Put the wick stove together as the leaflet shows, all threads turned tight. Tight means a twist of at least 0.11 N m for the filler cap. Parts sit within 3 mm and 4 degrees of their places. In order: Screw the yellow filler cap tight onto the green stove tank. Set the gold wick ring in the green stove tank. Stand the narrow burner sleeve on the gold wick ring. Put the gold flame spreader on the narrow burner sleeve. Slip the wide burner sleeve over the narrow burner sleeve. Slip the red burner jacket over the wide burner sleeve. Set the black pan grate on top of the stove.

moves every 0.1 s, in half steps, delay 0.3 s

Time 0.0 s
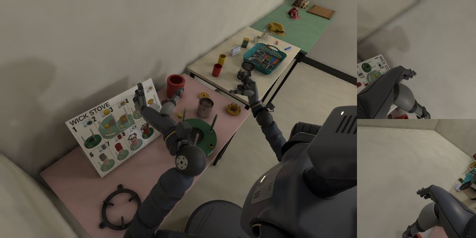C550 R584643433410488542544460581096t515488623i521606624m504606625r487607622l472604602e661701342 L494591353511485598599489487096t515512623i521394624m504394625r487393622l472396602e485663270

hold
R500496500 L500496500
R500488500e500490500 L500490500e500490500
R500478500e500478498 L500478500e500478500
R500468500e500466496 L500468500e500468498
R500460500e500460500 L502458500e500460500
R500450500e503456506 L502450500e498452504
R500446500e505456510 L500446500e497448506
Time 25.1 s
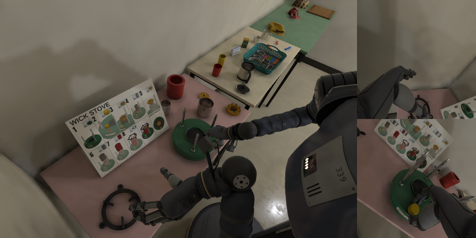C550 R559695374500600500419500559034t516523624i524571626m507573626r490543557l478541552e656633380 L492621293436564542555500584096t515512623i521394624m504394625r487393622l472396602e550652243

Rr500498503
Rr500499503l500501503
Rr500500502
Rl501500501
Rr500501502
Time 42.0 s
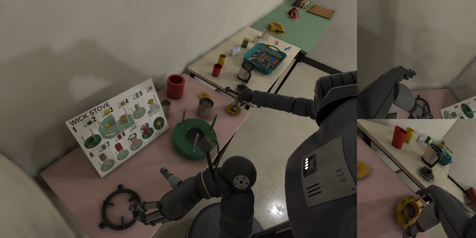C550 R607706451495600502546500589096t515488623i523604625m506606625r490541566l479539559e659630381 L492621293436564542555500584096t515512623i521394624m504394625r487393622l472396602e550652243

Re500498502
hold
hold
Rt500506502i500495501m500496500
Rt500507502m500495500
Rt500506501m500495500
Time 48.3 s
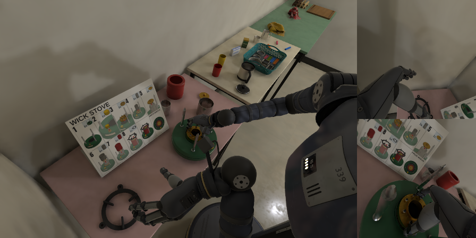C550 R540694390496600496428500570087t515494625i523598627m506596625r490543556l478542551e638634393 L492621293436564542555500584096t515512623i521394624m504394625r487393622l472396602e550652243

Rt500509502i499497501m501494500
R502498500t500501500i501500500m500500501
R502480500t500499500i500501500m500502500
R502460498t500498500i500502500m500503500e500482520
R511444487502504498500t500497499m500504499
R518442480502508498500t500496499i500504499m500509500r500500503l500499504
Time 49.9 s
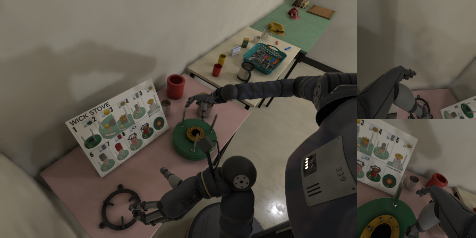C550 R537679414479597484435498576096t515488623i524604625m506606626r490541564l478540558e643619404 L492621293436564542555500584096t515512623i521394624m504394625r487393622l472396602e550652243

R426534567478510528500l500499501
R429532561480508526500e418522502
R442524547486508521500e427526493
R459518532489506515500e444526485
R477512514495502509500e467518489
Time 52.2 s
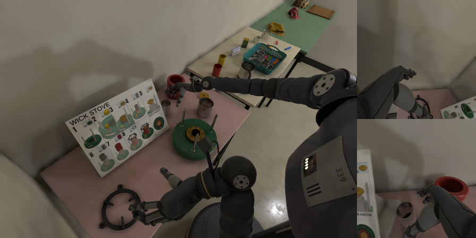C550 R508688444444574464445499584096t515488623i521606624m504606626r487594624l472587609e616626406 L492621293436564542555500584096t515512623i521394624m504394625r487393622l472396602e550652243

R489514493m500496500r500497499l500501500
R487520489498502498500t500507501i500494500m500495500r500495500l500501500
R485524487i500494500m500494500l500492501
R483524490t500505500i500494500r500495500l500489502
R483522492t500504500i500494500m500495500r500495500l500493501
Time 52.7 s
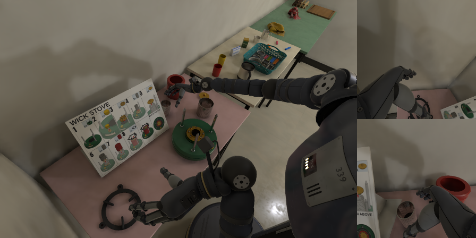C550 R507690443444574464445499584095t515492624i521601625m504602625r488601622l472591608e614628405 L492621293436564542555500584096t515512623i521394624m504394625r487393622l472396602e550652243

R483520490t500504500i500494500m500495500r500495500l500495500
R485520489t500504500i500494500m500495500r500495500l500495500
R487518491t500504500i500494500m500495500r500495500l500496500
R489516491t500504500i500494500m500495500r500495500l500495500
R494508497t500504500i500494500m500495500r500495500l500495500
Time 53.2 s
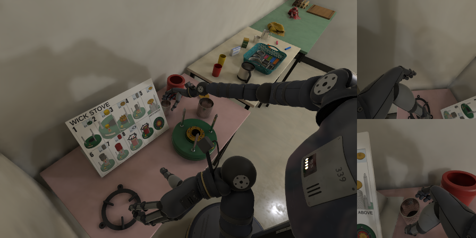C550 R503696440444574463446501584078t515500625i521591625m504593625r488593622l472582609e608631402 L492621293436564542555500584096t515512623i521394624m504394625r487393622l472396602e550652243

Rt500504500i500495500m500495500r500495500l500495500
R500500500t500504500i500495500m500495500r500495500l500495500
Rt500504500i500495500m500495500r500495500l500495500
Rt500504500i500495500m500495500r500495500l500495500
Rt500499500i500501500m500495500r500495500l500495500
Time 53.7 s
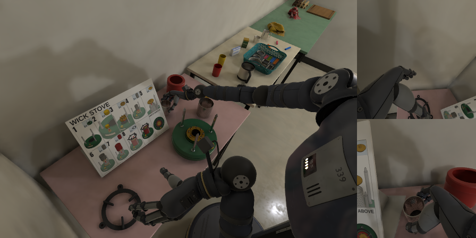C550 R500699439444574464446500584063t515506625i521582625m504586625r488585622l472574609e605633400 L492621293436564542555500584096t515512623i521394624m504394625r487393622l472396602e550652243

Ri500501500m500495500r500495500l500495500
Rt500501500i500499500m499500500r500495500l500498500
Rt500508500i500496500l501510500
Rt501514499i500494499m500499499
Rt501516499i500492499m500496499
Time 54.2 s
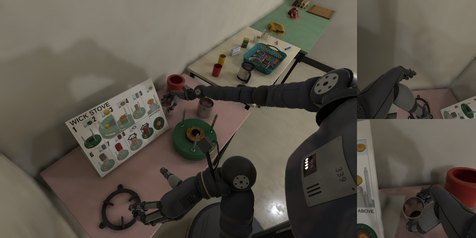C550 R500699439444574464446501584057t515507625i521580625m504579625r488577622l472566609e605633400 L492621293436564542555500584096t515512623i521394624m504394625r487393622l472396602e550652243

hold
Rt500515498i499489499m500493499r500498500l500499500
hold
R500498500
R500482500i500491499r500498500
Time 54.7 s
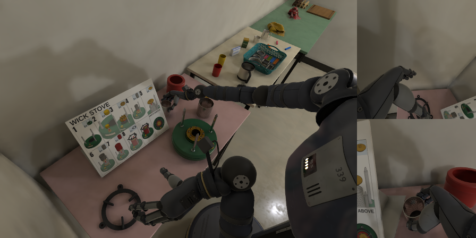C550 R500699439444574464446501584054t515510625i521578625m504579625r488574622l473575609e605633400 L492621293436564542555500584096t515512623i521394624m504394625r487393622l472396602e550652243

R502462500500498500500
R520448494500494500500
R539446484500488500500
R562448476500480500500
R575450469500474500500
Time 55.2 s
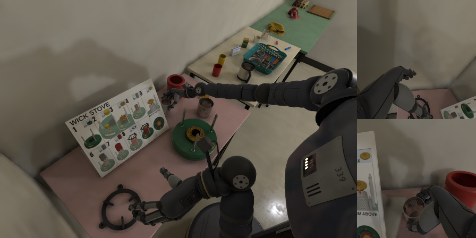C550 R501694439444574463445500584053t515510624i521577625m504578625r488573622l473574609e607631401 L492621293436564542555500584096t515512623i521394624m504394625r487393622l472396602e550652243

R583450464498472500500
R581450460498472500500
R574448453500474502500
R569448443500476502500
R560448434498480500500
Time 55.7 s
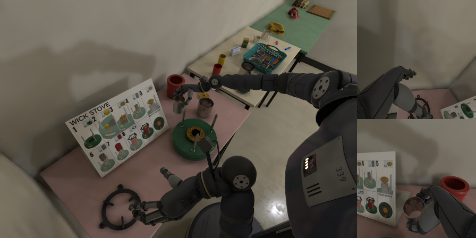C550 R520680431453575453430501571053t515509624i521577625m504578625r488573622l473574609e628620409 L492621293436564542555500584096t515512623i521394624m504394625r487393622l472396602e550652243

R554448427498482500500e553430509
R545452420498482500500e545434506
R536460414498482500500e538452499
R520488412498476500500
R502518413500470500500
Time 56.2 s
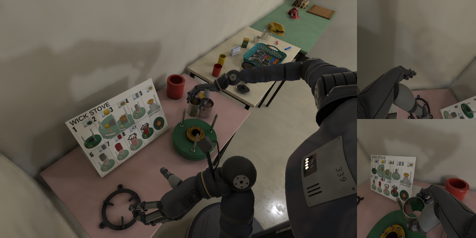C550 R537667414462575445418500557053t515509624i521577625m504578625r488573622l473574609e646603411 L492621293436564542555500584096t515512623i521394624m504394625r487393622l472396602e550652243

R490528431500474500500
R488526455500480500500
R492516477498488500500
hold
R502498498500500500500
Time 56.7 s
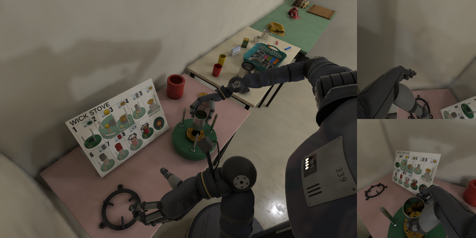C550 R540668392475575438407501537053t515509624i521577625m504578625r488573622l473574609e648601411 L492621293436564542555500584096t515512623i521394624m504394625r487393622l472396602e550652243

hold
Rt500516499i499491499m501495500r500497499
hold
hold
R500500500
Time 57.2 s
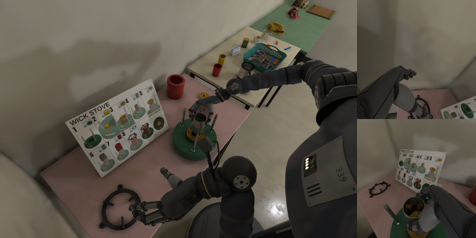C550 R539669390477574437406501534053t515510624i521577625m504578625r488573622l473574609e647605410 L492621293436564542555500584096t515512623i521394624m504394625r487393622l472396602e550652243

hold
hold
R500516500
R500530500502500500500
R502534500
R500530502502500502500
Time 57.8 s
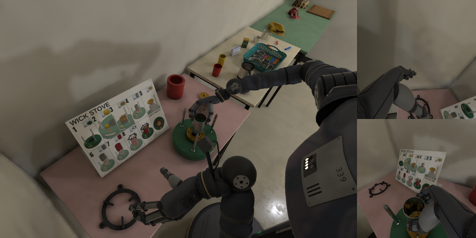C550 R539669390477574437406501534054t515509624i521577626m504578626r487572621l473574609e647605410 L492621293436564542555500584096t515512623i521394624m504394625r487393622l472396602e550652243

R500526500
R500518500
R502514500
R500512500
R500508500
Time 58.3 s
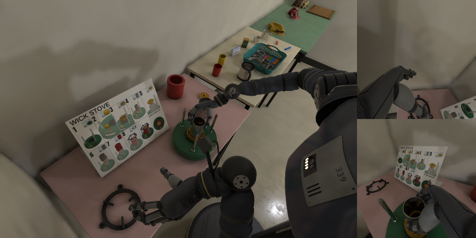C550 R539677391477575438406500534054t514509624i521577626m504578626r487572621l473574609e646612407 L492621293436564542555500584096t515512623i521394624m504394625r487393622l472396602e550652243

Rt500517499r500499500
hold
hold
R500500500t500508499i500495499m500497499
R500496500t500500499i500499500m500499500r500499500
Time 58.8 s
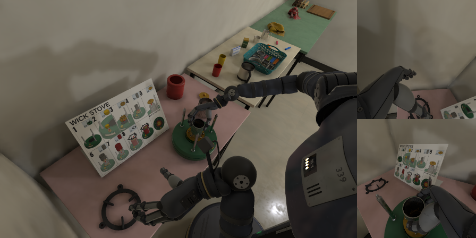C550 R539679391477575438406500534053t515509624i521577626m504578626r487572621l473574609e646614405 L492621293436564542555500584096t515512623i521394624m504394625r487393622l472396602e550652243

R500480502t500498500i500502500m500502500r500501500l500502500e501476514
R500460504t500498500i500503500m500503500r500503500l500503500
R503446506t500497500i500504500m500504500r500505500l500505500
R503440506t500494500i500509500m500509500r500512500l500511500
R503436506t501494500i500511500m500511500r500515500l500514499
R503436506t501497501r500514500
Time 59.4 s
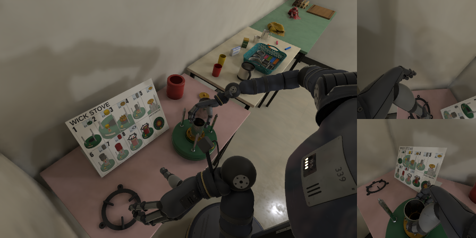C550 R539674391477575438406500534059t514506624i521580626m504581626r487574621l473577609e647610408 L492621293436564542555500584096t515512623i521394624m504394625r487393622l472396602e550652243

R503446506
R500456504t500501500l500503499
R500474502
hold
hold
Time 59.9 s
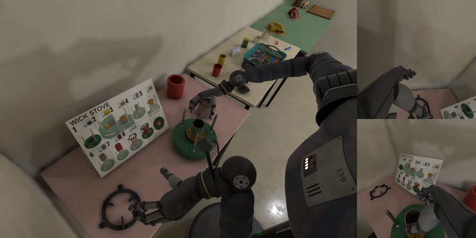C550 R540658393477575438406500534076t515501625i521591626m504592626r487591622l472591608e649597412 L492621293436564542555500584096t515512623i521394624m504394625r487393622l472396602e550652243

hold
Ri500501500m500499499
Rt500497500i498505500m500485496r500493499l500499501
Rt500492500i496509500m500465482r501469490l502481503
Rt500488499i495511498m501459464r502451467l506454491
Rt500490499i496508498m502470456r502460451l507448465
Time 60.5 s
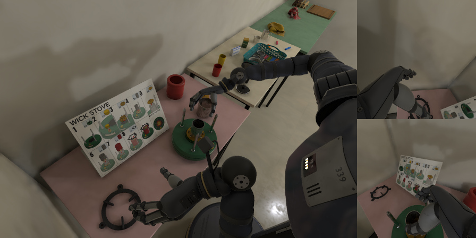C550 R540656393477575438406500534075t515502624i521592626m504591625r487592622l472593608e650596412 L492621293436564542555500584096t515512623i521394624m504394625r487393622l472396602e550652243

Rt500494499r502482461l504470452
Rr501497482l500493464
Rm500499496l500501487
Rm500500498r500500498l501500498
R505504510500504500500t500508502i500487502r500501496l500501498
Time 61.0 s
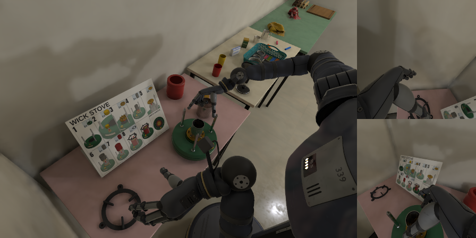C550 R540656393477575438406500534072t515488623i515605624m506544577r490540572l479537568e650596412 L492621293436564542555500584096t515512623i521394624m504394625r487393622l472396602e550652243

R511514529500512498500t500512502i500483502
R519526551500520498500t500515501i500485501l500501498e517506488
R525534572498528498500t500511500i500490500e523510484
R532540585498534496500t500509499i500490499
R532542591498536496500t500510500i500489500
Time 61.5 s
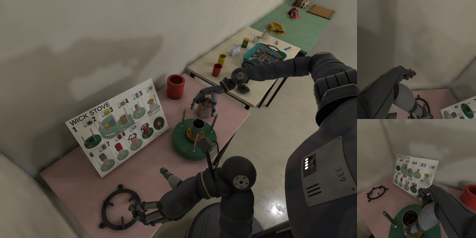C550 R541658398474575439408501540055t515497625i515591626m506543574r490540567l478539560e651596411 L492621293436564542555500584096t515512623i521394624m504394625r487393622l472396602e550652243

R532538591500536498500t500511500i500495500
R534534587500536498500t500511500i500495500
R534528587500538498500t500501500i500496500r500500499e509498493
R534522587500538500500t500504499i500490499m500500498r500500498l500500498e506492499
R536516585500536500500t500499500i500499500m501500500r500499500l500499500e504490502
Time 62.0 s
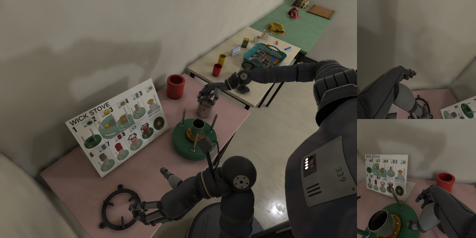C550 R549668421458575448425503566031t515514625i515578626m506543574r490540566l479539560e657601406 L492621293436564542555500584096t515512623i521394624m504394625r487393622l472396602e550652243

R538512581500536502500t500506499i500495499r500500499l501500500e502486504
R535514579500536502500t500502500i500503500m500500501r500500501l500500501e497482508
R535524575500538502500t500501500
R533534571502538502500
R530546568502536502500
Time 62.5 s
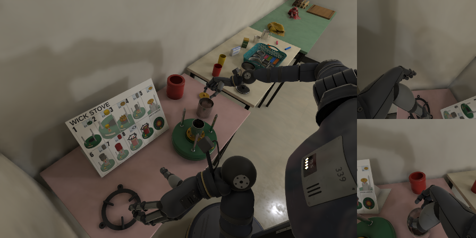C550 R558673445442574465452504588023t515519624i515571625m507543574r490540565l479539559e659600405 L492621293436564542555500584096t515512623i521394624m504394625r487393622l472396602e550652243

R528554566502536504500
R530564564502538504500
R532568561502538502500
R529570558504536502500
R524562548502530502500
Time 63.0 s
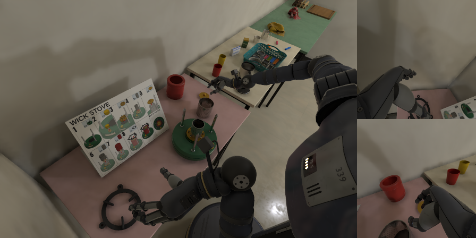C550 R566685464432572487484502599024t515519624i515574625m506543574r490540566l478539559e652598410 L492621293436564542555500584096t515512623i521394624m504394625r487393622l472396602e550652243

R517548535502524502500
R510528521502514500500
hold
R502502500500502500500
R500500498
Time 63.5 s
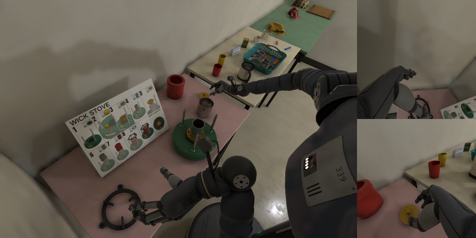C550 R572700478430570508511500599024t515519624i515574625m506543574r490540566l478539559e644613408 L492621293436564542555500584096t515512623i521394624m504394625r487393622l472396602e550652243

hold
hold
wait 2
R488510501t500505500i500496500
R478520500
R472528501i500496500
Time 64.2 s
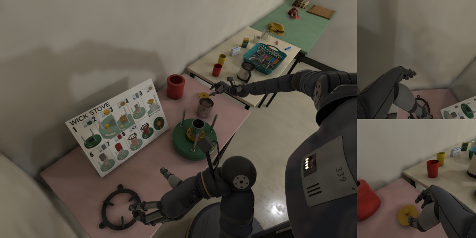C550 R572701478430571509513500599024t515519624i515574625m506543574r490540566l478539559e643614407 L492621293436564542555500584096t515512623i521394624m504394625r487393622l472396602e550652243

R472526503500500498500t500504500i500496500
R476526502
R480520502t500504500i500496500
R490514499t500504500i500496500
Ri500496500
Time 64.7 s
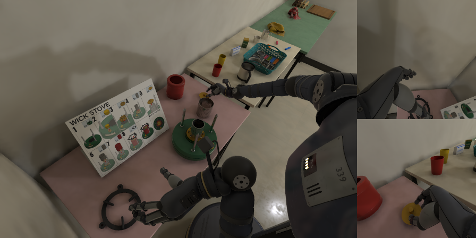C550 R567706479430571509512500599017t515525624i516569625m506543574r490540566l478539559e637621405 L492621293436564542555500584096t515512623i521394624m504394625r487393622l472396602e550652243

R500502500t499504500i499496500
Rt499504500i500496500
R500502500t499504500i500495500
Rt499505500i500494500
Rt499505500i500494500
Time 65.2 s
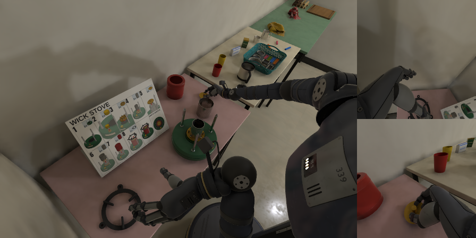C550 R564709479430571509513500599010t516529624i516565625m506543574r490540566l478539559e633625403 L492621293436564542555500584096t515512623i521394624m504394625r487393622l472396602e550652243

Rt499501500i501493500
Rt499504499i500495499
Rt500509497i502491496m500500499r500500498l501500499
Rt500515495i502486494m500500497r500500497l501500497
Rt501516494i503485494r500500497
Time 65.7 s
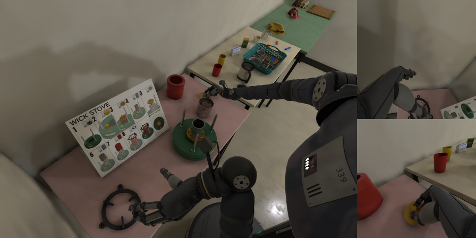C550 R564709479430571509513500599004t516533625i516560627m506543574r490540566l478539559e633625403 L492621293436564542555500584096t515512623i521394624m504394625r487393622l472396602e550652243

R500498498t500515495m500500497r500500497l501500497
R500480500m500500497r500500497
R498460500500498500500t500512496i501487495m500500497r500500497l501500498
R495446492500492500500t501508498i500491497m500500497r500500497l500500498
R490440481500484500500t501506499i500492498m500500497l500500498
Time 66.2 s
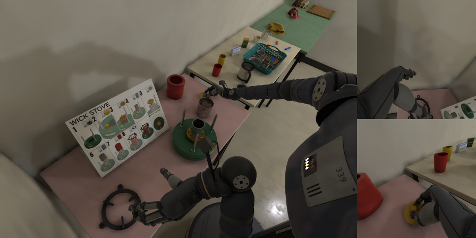C550 R564709479430571509513500599002t516535624i517559626m506543571r490540563l479539556e634625404 L492621293436564542555500584096t515512623i521394624m504394625r487393622l472396602e550652243

R481432472500474500500t501507498i501493498m500500497r500501498l500501499
R475430466500466500500t501509497i501491497m500501498l500501499
R472430462498462500500t501511497i501490497m500501498l500501499
R472430460498462500500t501512496i502488496m500501498r499501498l500501499
R474430456500462500500t501513496i502487496l500501499e545522468
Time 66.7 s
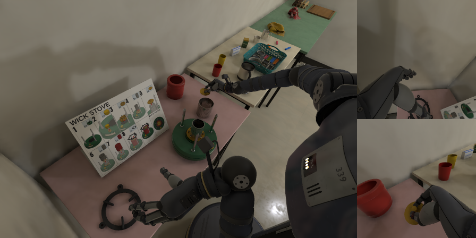C550 R562695475430571501502500600003t516533625i516559626m506544566r491540559l479540553e640609411 L492621293436564542555500584096t515512623i521394624m504394625r487393622l472396602e550652243

R476432452500462502500t502515495i503486495l500501499e535520471
R475436446500462502500i503485494m500500499r500501499l500501499e526510480
R470440440500462502500e517502488
R472448432500462502500r500502499e513498493
R473450424500462502500e512492497
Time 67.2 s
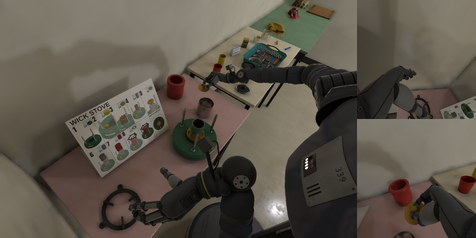C550 R555677463434571476467501594003t516534624i516559626m506545563r490541557l478541552e651607407 L492621293436564542555500584096t515512623i521394624m504394625r487393622l472396602e550652243

R474454416500464500500e510490499
R474458412498464500500e504492502
R474468412498462500500e498496502
R476476410500462500500e492500505
R477486408500462500500e492502505
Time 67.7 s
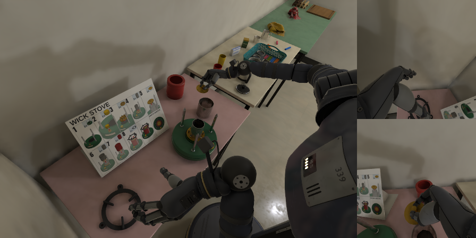C550 R548663443446571456437500578003t516534624i517559625m506545563r490543556l478542551e655605406 L492621293436564542555500584096t515512623i521394624m504394625r487393622l472396602e550652243

R481496407498462500500e486506505
R483506407498462502500e482510506
R483512405500464502500
R485518405500464500500t502514496i501487496
R486518411500466500500t502515495i501486495
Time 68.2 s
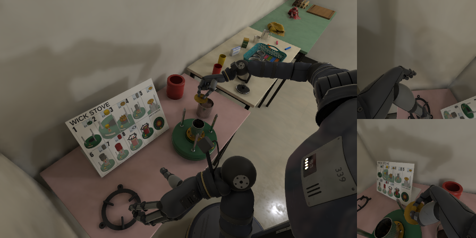C550 R543657418464571439414501551003t516534624i517559625m506545563r490543556l478542551e653605407 L492621293436564542555500584096t515512623i521394624m504394625r487393622l472396602e550652243

R490514431500472500500
R493510450500480500500
R498506476
R499502492t502510497i502489497
Rt501507498i501493498
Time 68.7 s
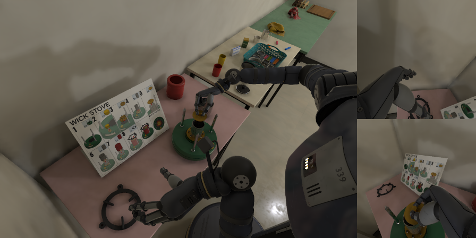C550 R540662394485571431402500522003t516534624i516559626m506545563r490543556l478542551e647608409 L492621293436564542555500584096t515512623i521394624m504394625r487393622l472396602e550652243

Rm500500501r500500501l501499501
Rm500500502r500499501
Rt500507498r500499501
hold
hold
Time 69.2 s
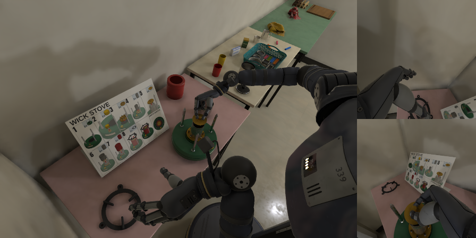C550 R540662391487571431402500518003t517534624i516560626m506545563r490543556l478542551e645609409 L492621293436564542555500584096t515512623i521394624m504394625r487393622l472396602e550652243

R500508502498500500500
R500518502498500502500
R500522500
R502520498498498502500
R502516500
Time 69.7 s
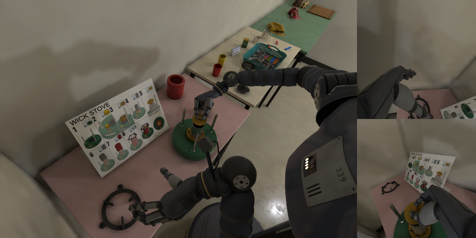C550 R540664391487571430402500518003t517534624i516560626m507545564r490542557l479541552e645610408 L492621293436564542555500584096t515512623i521394624m504394625r487393622l472396602e550652243

R500514500e498506498
R500514500
R500514500
hold
hold
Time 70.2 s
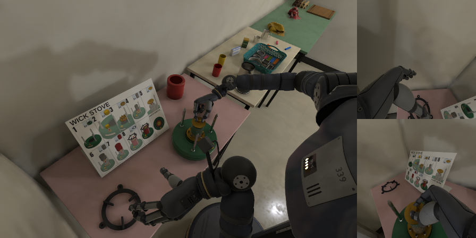C550 R540668391487570430401499517003t517534624i516560626m507545564r490542557l479541552e645615406 L492621293436564542555500584096t515512623i521394624m504394625r487393622l472396602e550652243

hold
Rt500503499i500496499
R500496500t500499500i500499500
R500480504t500499500i500502500
R503468514502502500500t500498500i500503500
R515478535502510500500t500497500i499504500
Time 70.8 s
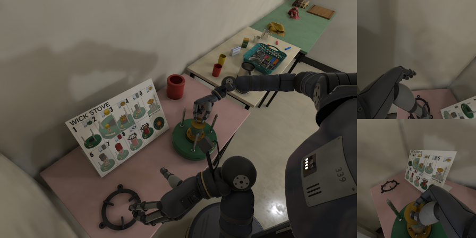C550 R540670391487570430401499517004t516533624i515560626m507545564r490542557l479541552e644616406 L492621293436564542555500584096t515512623i521394624m504394625r487393622l472396602e550652243

R527498558502518500500t500493500i499508500m500500502r500500502l500499502
R537518573502524498500t500493500m500498504
R540530583504526498500t499495500i500505499m500500503r500499506l500499505e528502481
R542534585504528498500m500498504r500500504e524504482
R540534585504528498500m500498504r500500503e520508482
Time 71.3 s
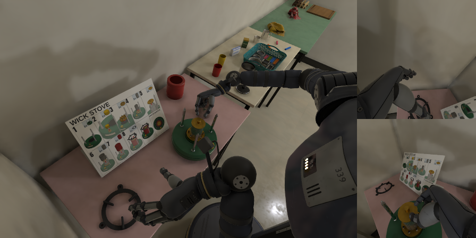C550 R543666401481571432403498526013t516528625i515567626m507545566r490542558l479540553e648612406 L492621293436564542555500584096t515512623i521394624m504394625r487393622l472396602e550652243

R540536583504528498500m500499504r500500502l500500502e514512483
R540534583504528498500
R540534583504528496500i500499500m500501502r500500502
R540534583504528496500r500499501l501500501
R540534581504528496500m500501502r500499501
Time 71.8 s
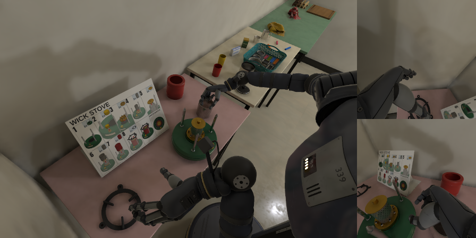C550 R554675424465573441413499550017t515524625i515570625m507542572r490541564l478540558e654614401 L492621293436564542555500584096t515512623i521394624m504394625r487393622l472396602e550652243

R535532575504526498500r500499501
R527524558502520498500e492506501
R518516539502514498500
R510506519
hold
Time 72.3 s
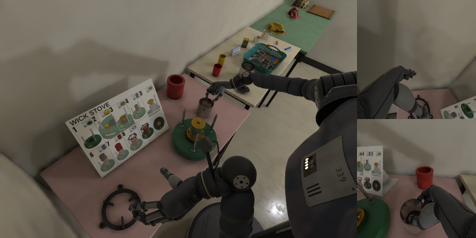C550 R563684445454576453428500570018t515524625i515569625m507544574r490540566l479540559e653618398 L492621293436564542555500584096t515512623i521394624m504394625r487393622l472396602e550652243

hold
hold
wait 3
Rt500499500i500502501
Rt500492501i500511502m499501511r500499505l500499501
Rt499479502i501519502m498509532r499502527l501496513
